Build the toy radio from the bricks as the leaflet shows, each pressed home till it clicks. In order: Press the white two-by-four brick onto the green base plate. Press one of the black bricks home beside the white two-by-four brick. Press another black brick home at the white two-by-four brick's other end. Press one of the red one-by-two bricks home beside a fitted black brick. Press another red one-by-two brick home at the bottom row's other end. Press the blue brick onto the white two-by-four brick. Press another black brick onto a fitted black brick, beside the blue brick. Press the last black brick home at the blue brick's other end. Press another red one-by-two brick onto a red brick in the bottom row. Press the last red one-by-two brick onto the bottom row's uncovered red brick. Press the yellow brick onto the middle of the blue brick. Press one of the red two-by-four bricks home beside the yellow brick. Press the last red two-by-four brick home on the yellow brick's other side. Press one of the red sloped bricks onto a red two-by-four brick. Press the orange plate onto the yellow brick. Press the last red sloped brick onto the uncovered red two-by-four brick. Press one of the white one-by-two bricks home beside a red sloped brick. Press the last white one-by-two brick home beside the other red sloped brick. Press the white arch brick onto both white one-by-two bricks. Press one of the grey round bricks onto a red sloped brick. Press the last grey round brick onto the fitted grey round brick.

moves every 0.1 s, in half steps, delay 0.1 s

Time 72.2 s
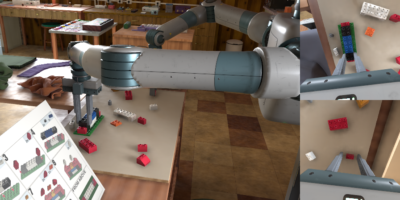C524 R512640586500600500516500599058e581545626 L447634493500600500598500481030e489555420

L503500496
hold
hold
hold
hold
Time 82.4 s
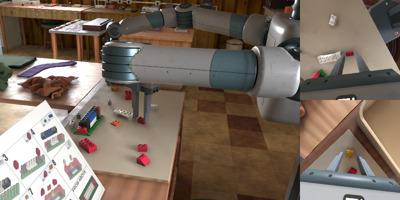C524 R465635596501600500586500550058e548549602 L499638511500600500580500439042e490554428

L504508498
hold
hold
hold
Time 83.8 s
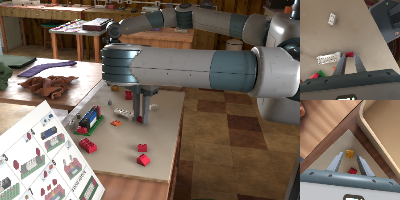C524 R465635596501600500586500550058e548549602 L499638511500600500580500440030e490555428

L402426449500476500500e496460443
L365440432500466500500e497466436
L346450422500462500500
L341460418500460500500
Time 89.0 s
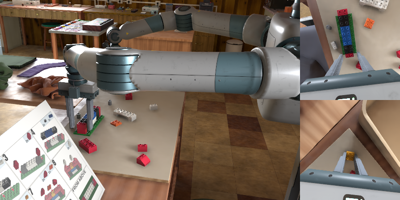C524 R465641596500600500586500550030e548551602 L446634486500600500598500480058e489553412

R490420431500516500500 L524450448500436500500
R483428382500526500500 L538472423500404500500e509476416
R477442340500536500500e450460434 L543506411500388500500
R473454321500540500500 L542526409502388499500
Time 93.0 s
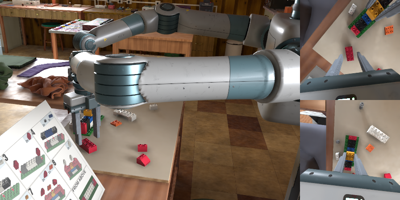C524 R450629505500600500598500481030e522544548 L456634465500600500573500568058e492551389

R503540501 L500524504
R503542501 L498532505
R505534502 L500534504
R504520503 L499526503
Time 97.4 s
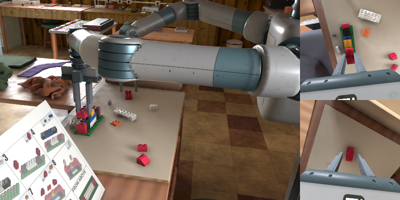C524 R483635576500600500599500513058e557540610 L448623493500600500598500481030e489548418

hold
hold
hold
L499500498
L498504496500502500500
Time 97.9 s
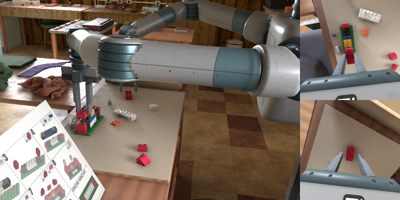C524 R483635576500600500599500513058e557540609 L448623493500600500598500481030e489548418

L498512496
L499522498
L502532499
L501536502
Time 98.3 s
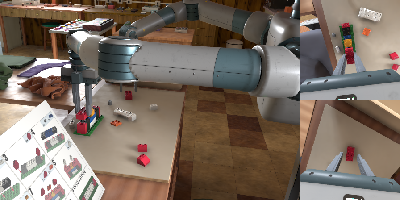C524 R483635576500600500599500513058e557540609 L447624493500600500598500480030e489549418

L500524504
L498508505
L500502500e502498508
L502502492
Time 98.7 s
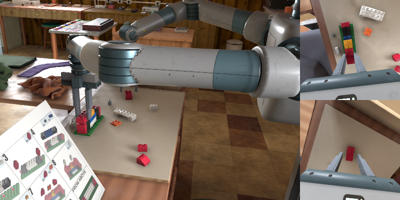C524 R483634575500600500599500513058e557540609 L447628493500600500598500480030e489552419

L506502494
L509504500
L504504503
L496506502
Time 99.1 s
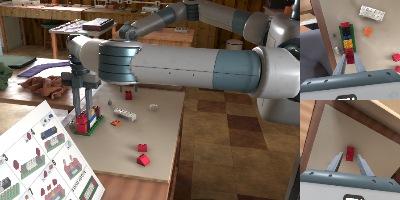C524 R483635576500600500599500513058e557541610 L447628493500600500598500480030e489551419

L498516501
R502500499 L501530497
R500512500 L501544497
R497526499 L503556496
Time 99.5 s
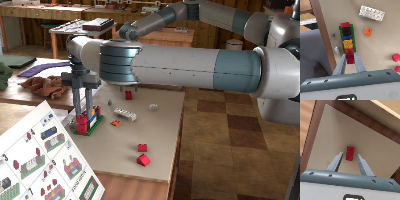C524 R483634575500600500599500513058e557541609 L447628493500600500598500480030e489551420

R497534499 L503558496
R497534499 L503548496
R497526499 L501528497
R497518499 L501506497
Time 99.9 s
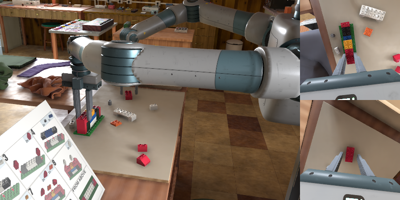C524 R483638575500600500599500513058e556543609 L447629493499600500598501480030e489552420

L501500497
hold
hold
L504500498
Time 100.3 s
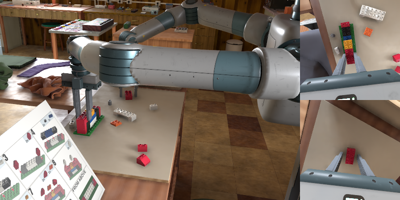C524 R483641576500600500599500513058e556544609 L447629493500600500598500480030e489552419

hold
hold
R502498499500498500460 L504500498502500499528
R502498499500498500460
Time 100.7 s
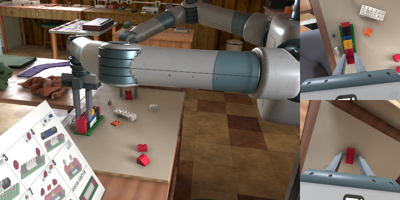C524 R483641576500600500599500513058e556544609 L447629493500600500598500480030e489552419

R501498497500500500460
R501498497500500500469
R501494497 L503492496
R500468496 L510466493500496500500e501480497
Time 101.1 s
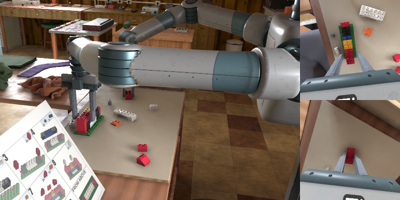C524 R483641576500600500599500514030e556544609 L447629493500600501598500480058e489552419

R495440487500502500500 L522438481500488500500e499464482
R479422452500508500500 L555430454500466500500e502452437
R458422414500514500500 L592440423500446500500e505458397
R440432378502520499500 L621468396500428500500e512466368
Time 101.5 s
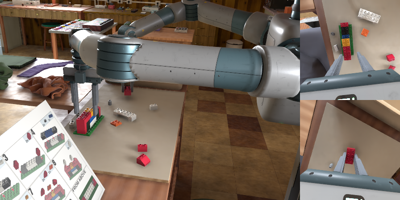C524 R481633573500600499599500512030e556540609 L451621490500600500599500489058e489548415

R428442359502524499500 L635492383499418498500
R425450350500524500500 L642514380499414498500
R424458348501524502500 L644528380500414496500
R425468350499524503500 L644542383500416496500
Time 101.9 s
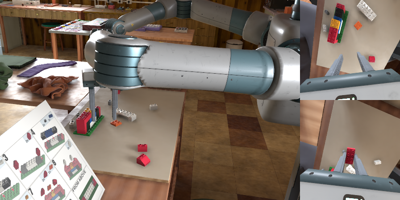C524 R470624552501600500600499500030e544536594 L471620473499600500595501531058e492543393

R427474353499524503500e422500360 L641548387501418497500e536520382
R434482365499522503500 L630552395499424498500
R439488380501520502500 L616550407499432498500
R451498401501518502500 L596546425498444496500
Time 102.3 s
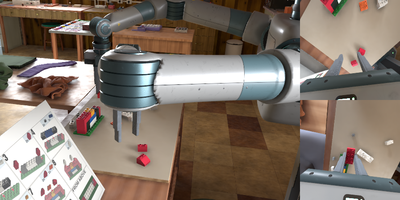C524 R459620529501600500599499487030e532535574 L491627456499600500574501567058e497545374

R460508422498514501500 L575540441498456496500
R475516450 L551528463499472498500
R488520474498504501500
hold
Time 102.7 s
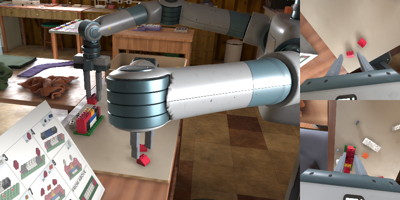C524 R452622517501600500598499480030e526538559 L502633447500600500557500582058e502549364

hold
R503502501
hold
hold
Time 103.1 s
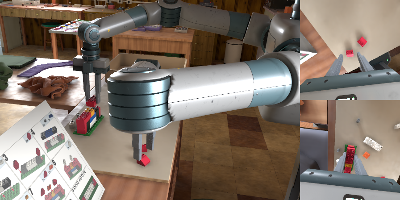C524 R452623517500600500598500480030e525539558 L503634446500600500555500583058e502550363

hold
hold
hold
R504498503
R506498506 L502498504
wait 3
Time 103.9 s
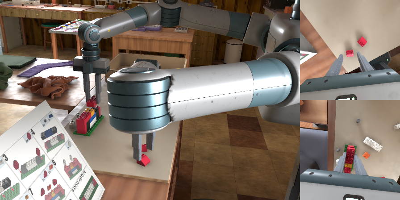C524 R452623517500600500598500480030e525539558 L503634446500600500556500583058e502550363

hold
R503500501
R504512500
R504526500
R504536498
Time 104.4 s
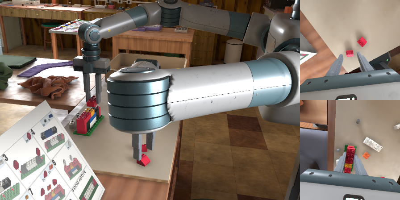C524 R452624517500600500598500480030e525540559 L503634447500600500556500583058e502550364

R503538496
R503524494
R506508494
R507504501
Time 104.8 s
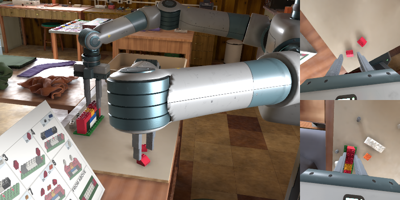C524 R452629517500600500598500480030e525542558 L503634447500600500556500583058e502550364

R506504506
R500504504
R497504499
R503504496
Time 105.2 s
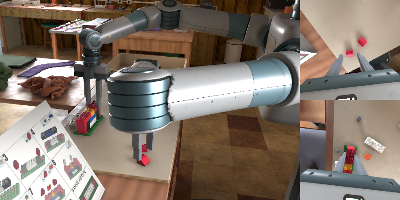C524 R452629517500600500598500480030e525542558 L503634446500600500555500583058e502550364

R508508498
R508518498501500502500
R505532502 L503500501
R504546503 L501512502
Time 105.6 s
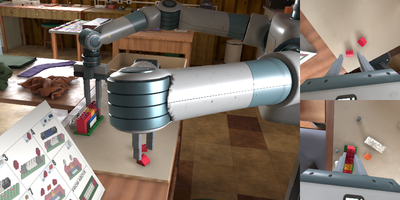C524 R452629516500600500598501480030e525542558 L503634447500600500556500583058e502550364

R504556503 L497528504500502500500
R503558501 L495536503
R504550500 L495536503
R504528500 L495528503
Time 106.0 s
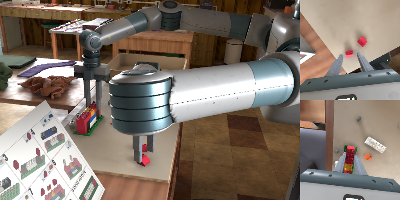C524 R452630517500600500598500480030e524544557 L503637447500600500556500583058e502552364

R504506500
R505502502 L499508503
L501500502
R505500502 L503496501500500500500
